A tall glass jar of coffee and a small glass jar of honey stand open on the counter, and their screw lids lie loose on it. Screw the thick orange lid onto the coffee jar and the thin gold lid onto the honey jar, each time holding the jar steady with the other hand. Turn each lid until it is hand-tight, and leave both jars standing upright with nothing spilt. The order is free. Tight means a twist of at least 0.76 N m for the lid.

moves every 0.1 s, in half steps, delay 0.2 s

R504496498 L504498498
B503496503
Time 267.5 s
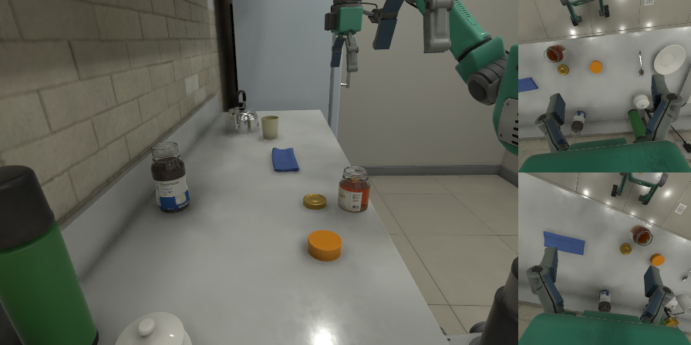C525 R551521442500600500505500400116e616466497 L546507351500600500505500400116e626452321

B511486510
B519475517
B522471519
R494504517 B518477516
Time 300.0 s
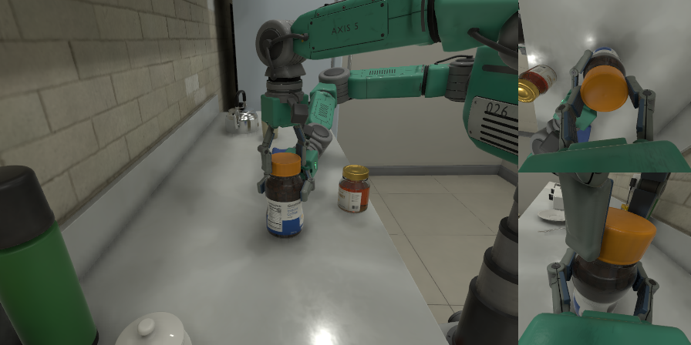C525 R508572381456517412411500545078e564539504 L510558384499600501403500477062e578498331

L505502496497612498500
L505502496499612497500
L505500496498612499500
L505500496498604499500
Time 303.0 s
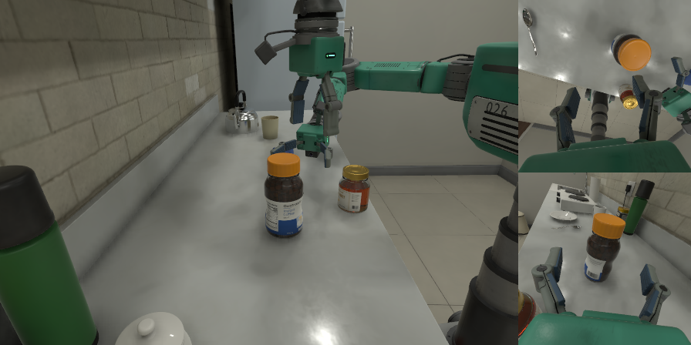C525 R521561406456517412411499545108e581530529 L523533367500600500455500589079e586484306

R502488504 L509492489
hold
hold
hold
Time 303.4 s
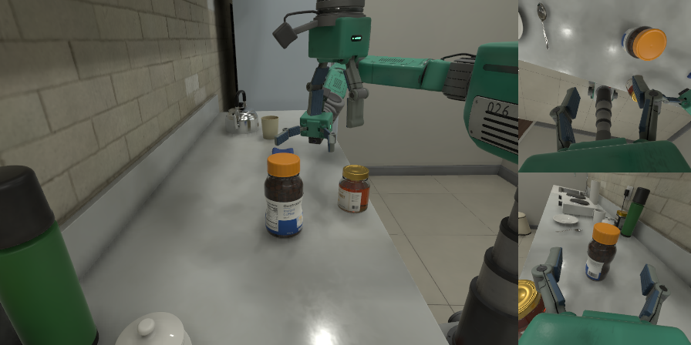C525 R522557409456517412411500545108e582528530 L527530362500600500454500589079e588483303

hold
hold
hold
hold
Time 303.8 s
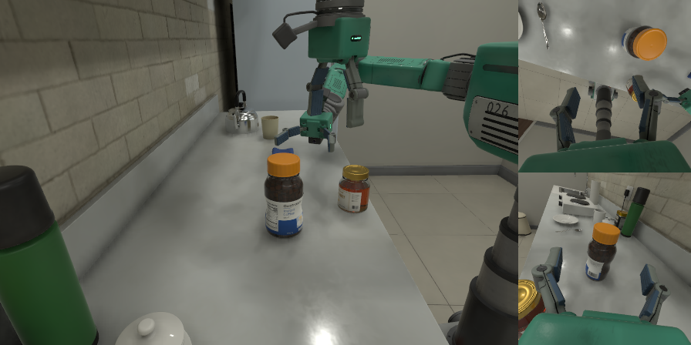C525 R522557409456517412411500545108e582528531 L527530362500600500454500589079e588483303

hold
hold
hold
hold
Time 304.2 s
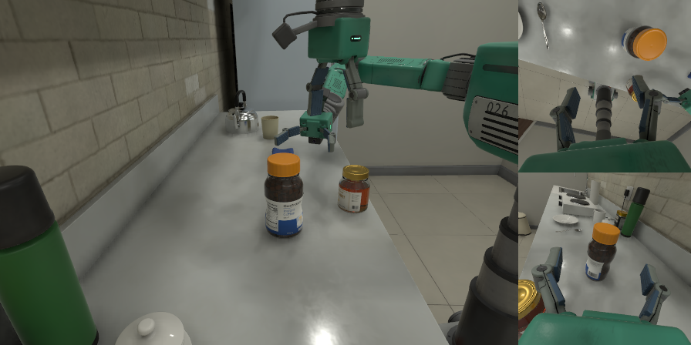C525 R522557409456517412411500545108e582528530 L527530362500600500454500589079e588483303

done
